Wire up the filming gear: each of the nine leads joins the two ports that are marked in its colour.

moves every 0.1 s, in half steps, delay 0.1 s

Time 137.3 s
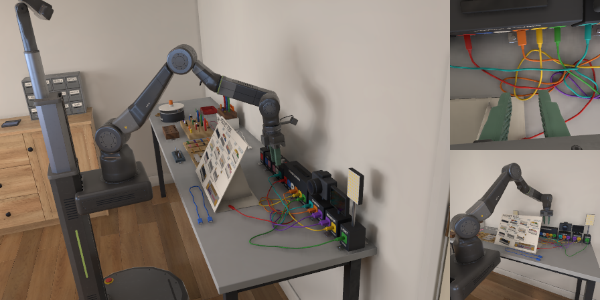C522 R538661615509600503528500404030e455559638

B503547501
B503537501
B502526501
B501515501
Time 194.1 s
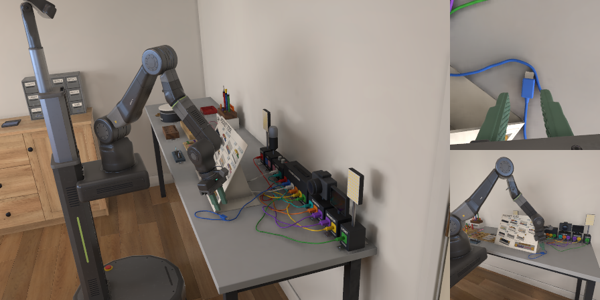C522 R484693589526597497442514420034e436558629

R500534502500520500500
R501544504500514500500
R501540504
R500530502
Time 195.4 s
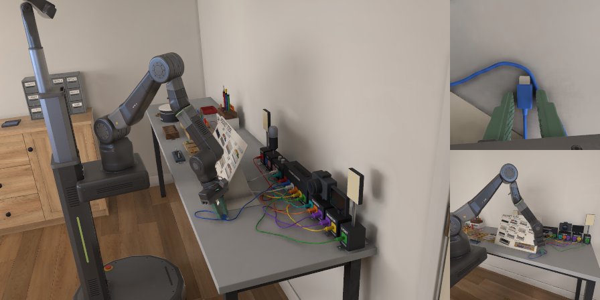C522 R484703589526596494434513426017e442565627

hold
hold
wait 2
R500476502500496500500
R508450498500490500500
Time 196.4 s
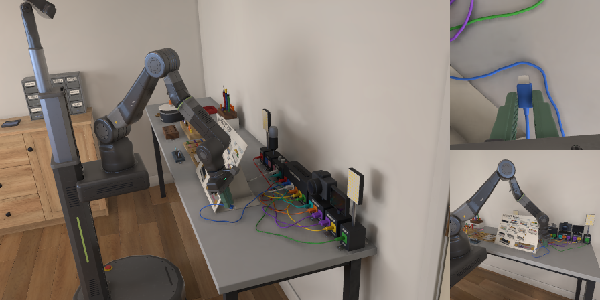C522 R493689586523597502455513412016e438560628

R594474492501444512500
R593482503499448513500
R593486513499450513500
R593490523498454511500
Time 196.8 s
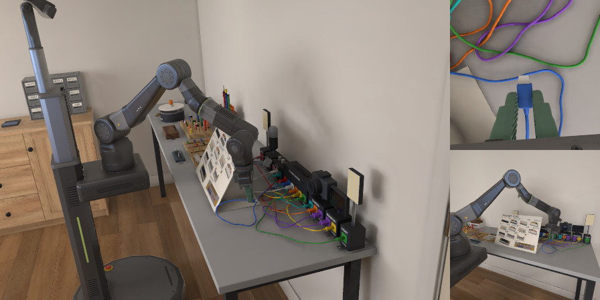C522 R514685585510599510493510401016e447571628

R591492536498458509500
R590494548496464509500
R582496568496474509500
R570500589497482507500
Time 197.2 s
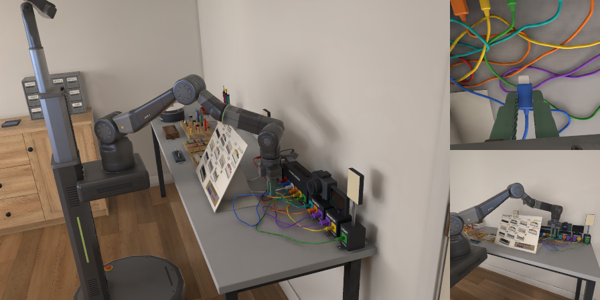C522 R534683593499600509522509403016e460588633

R548500608499492504500
R525504619498498502500
R504504624500500500500
R490506625502500498500
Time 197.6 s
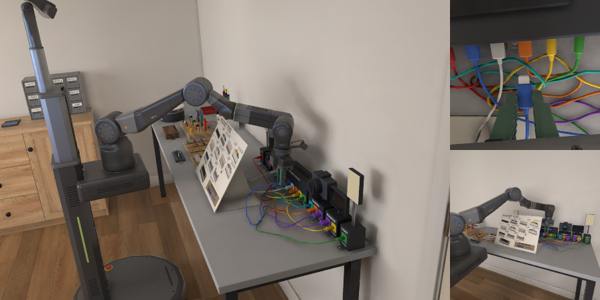C522 R543685617495600508527509404016e467593645

R481506623503500493500
R475510622504502491500
R471510621504502489500
R469512621503502487500
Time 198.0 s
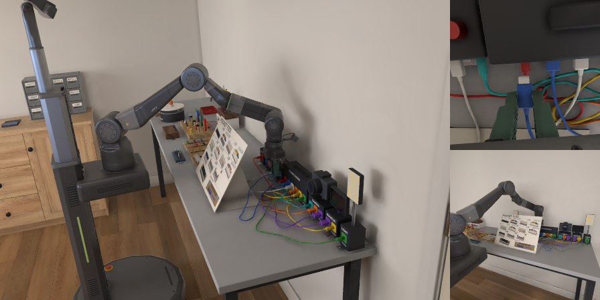C522 R540687643500600510527509404016e464582659

R469512621505502485500
R467514622504502483500
R466516620504500483500
R466516620505500485500
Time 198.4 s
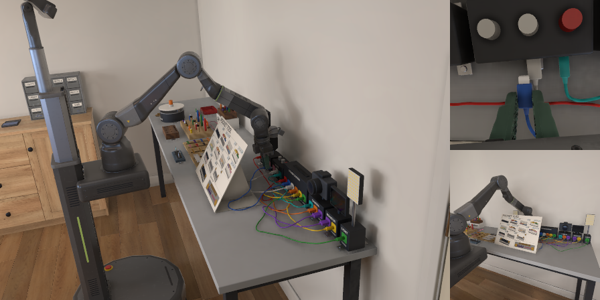C522 R533690669512599512526508404016e458571673

R470518607505502487500
R476516589504502489500
R483514565503500493500
R489510543503500495500
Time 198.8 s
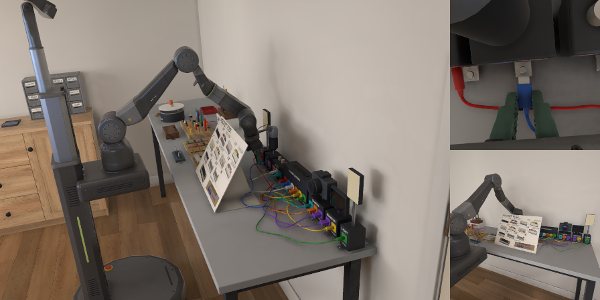C522 R528694691521597515527509404016e454567685

R494504520
R497500507
hold
hold
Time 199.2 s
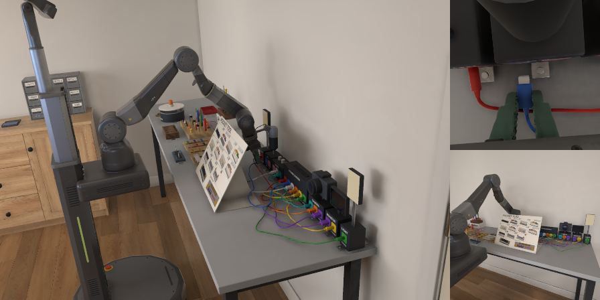C522 R527695695523596516527509404016e454568689

hold
R504498499500500502500
R510498500502500502500
R513498501502500502500
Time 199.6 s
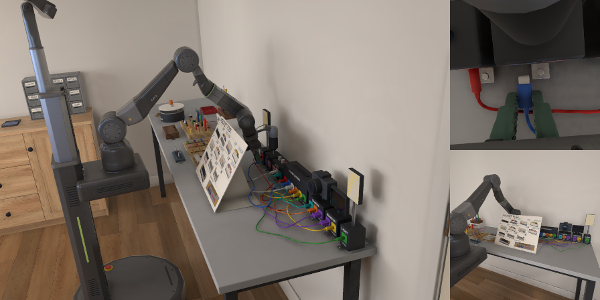C522 R528695695522596516527510404016e454568689

R511498502
R511498504
R511498504
R513498505
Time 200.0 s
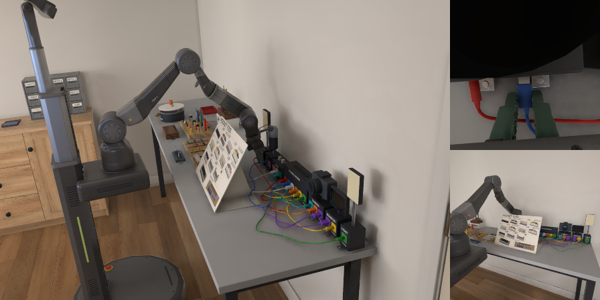C522 R531695695521596517527511404016e455570688

R513498505
R513498503
hold
hold
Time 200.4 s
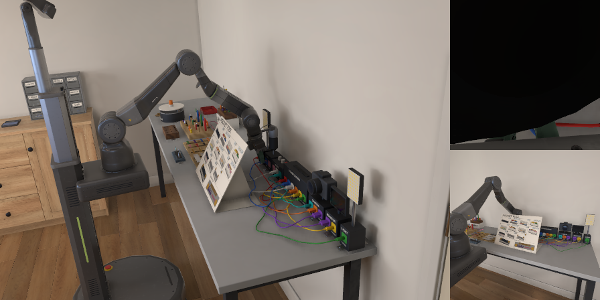C522 R531695696520597517527511404016e456571689

R515498503
R522498506
R528498508
R533498509
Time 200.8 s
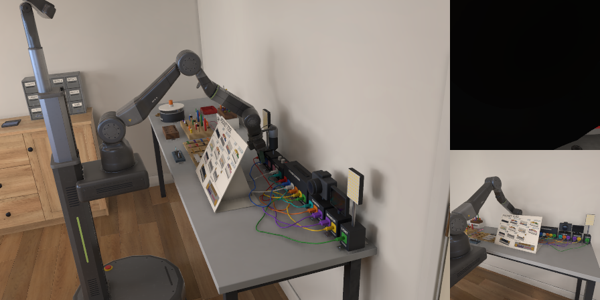C522 R532695696518597516526511404016e457572689

hold
hold
R509498502
R498498500
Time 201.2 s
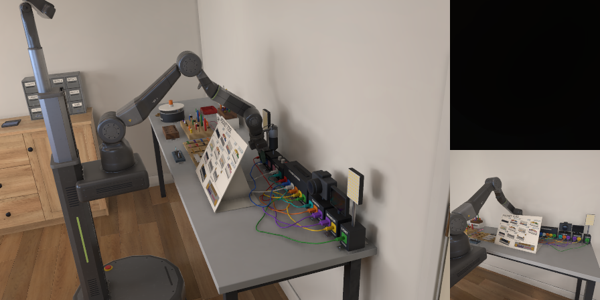C522 R533695696518597516527511404016e457573689

R496498499
hold
hold
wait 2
R496496499
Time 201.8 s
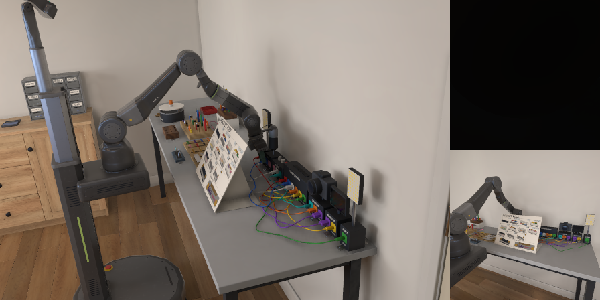C522 R533695696521596516527510404016e456571689

hold
hold
R498498500
hold
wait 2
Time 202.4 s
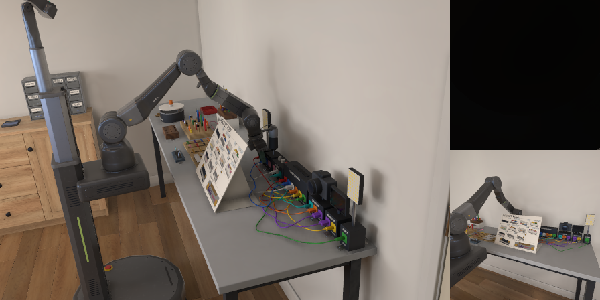C522 R533695696521596516527510404016e456571689

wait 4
R498498500500500500510
hold
hold
hold
R498492498
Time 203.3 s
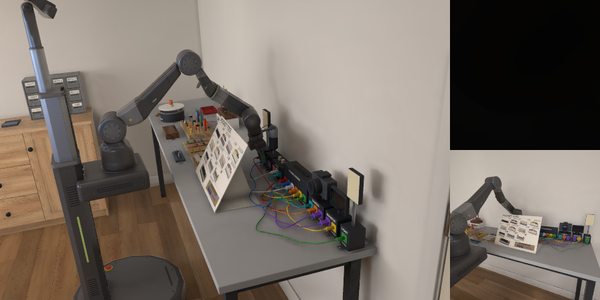C522 R533695696521596516527510404026e456571689

R493470495502502500500
R484450499500508500500
R471448525498526500500
R459460556496542501500
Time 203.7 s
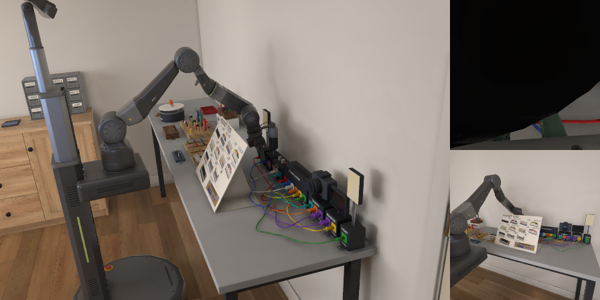C522 R532690696522596516524511404026e453567688

R459474574495550503500
R460486580495552503500
R464494581497554503500
R467496585497556505500
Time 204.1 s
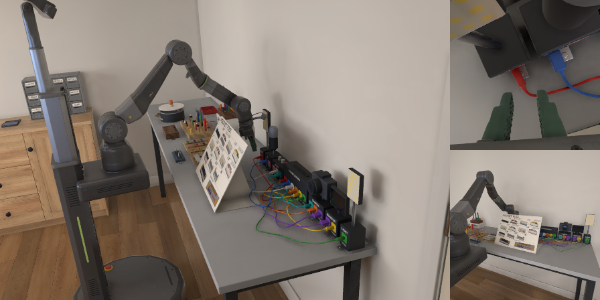C522 R523684710524597505490507401026e445561700

R466498589497558505500
R467500593497558505500
R469502596499560506500
R471502596499560506500
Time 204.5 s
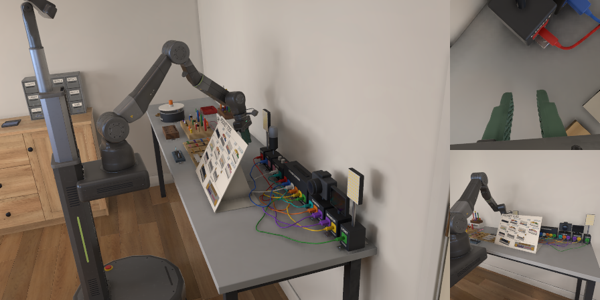C522 R516684729520598493450504413026e440563713

R476502589499552504500
R481500574501542504500
R489498552503532503500
R493498532502522502500
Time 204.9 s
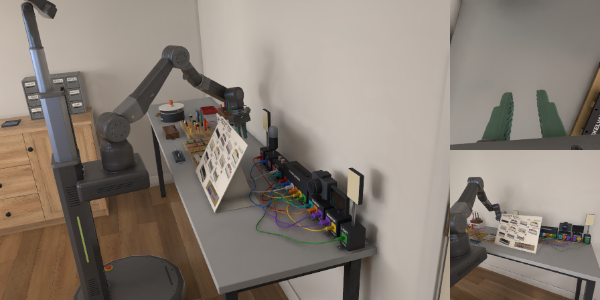C522 R512684748512598485421500439026e439570725

R497500513500512502500
R498498502
hold
hold
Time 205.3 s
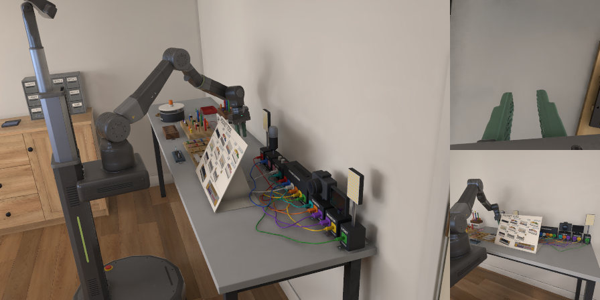C522 R511684753509598485415499448026e439573728

hold
hold
R500498498
R502498498
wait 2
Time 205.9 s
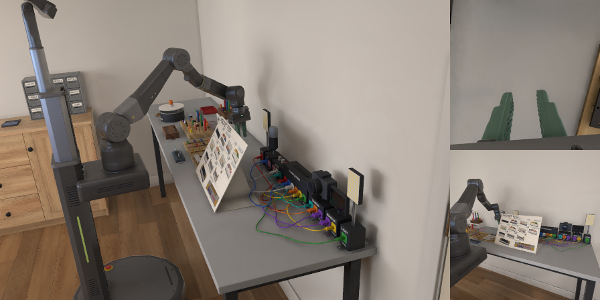C522 R511684753509598485415500448026e439573727

hold
B500505500
B501518500
B502534500
B503546500
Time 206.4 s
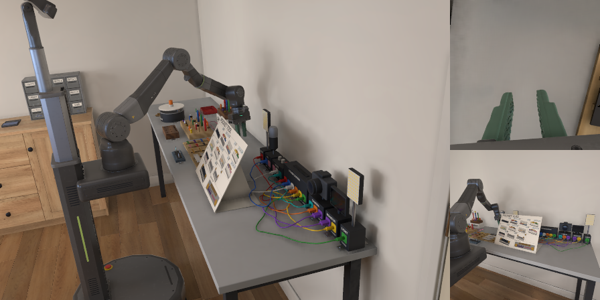C522 R511684755509599485415500448026e438573730

B503550500
B503544500
B502531500
B501514500
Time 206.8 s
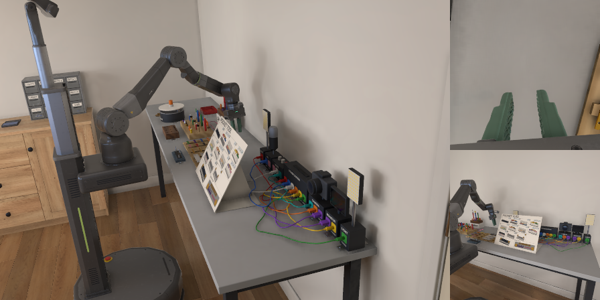C522 R505684775509598485415500448026e433573749

hold
hold
hold
hold
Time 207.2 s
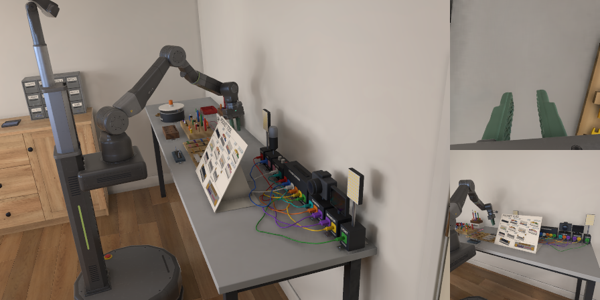C522 R504684777509598485415500448026e432573752

hold
hold
hold
R490500519500500500503
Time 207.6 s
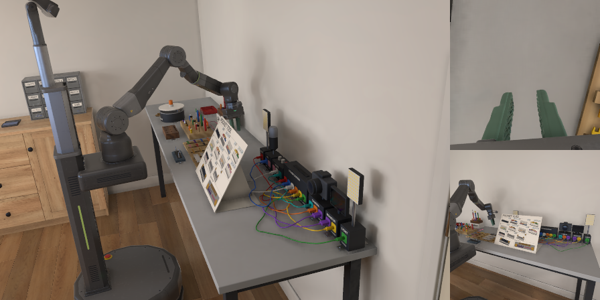C522 R504684778509598485415500448026e432573753

R481500543
R470502572
R466504589
R464506598
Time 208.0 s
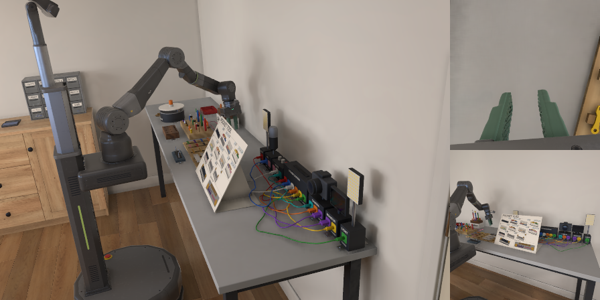C522 R500685790509598485415499448029e429575757

R462506598
R461510596
R465514593
R470518582502500500500
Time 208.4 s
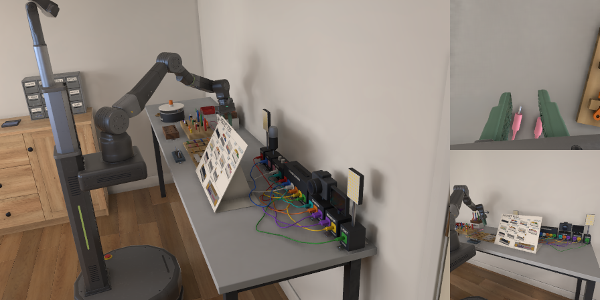C522 R492687811509598484415499448029e424583769

R477522564
R484524540
R492522520
R495512505
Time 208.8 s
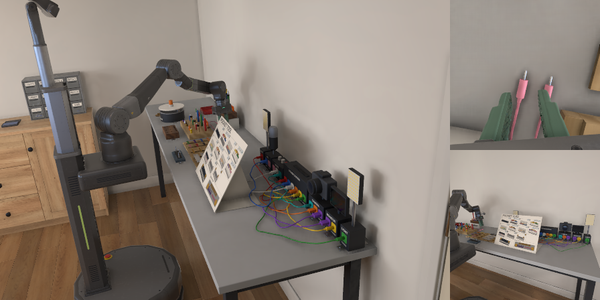C522 R488692824509598485415500448029e421592776

R498502500
hold
hold
R503518497504502501500
R507536496507506503500
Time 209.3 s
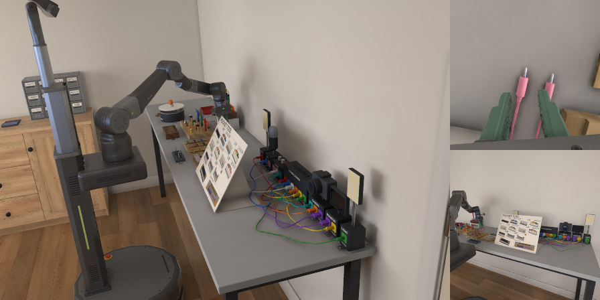C522 R487693825509598485415500448029e421594777

R505544497505506503500
R502540498
R500530498
R500518498
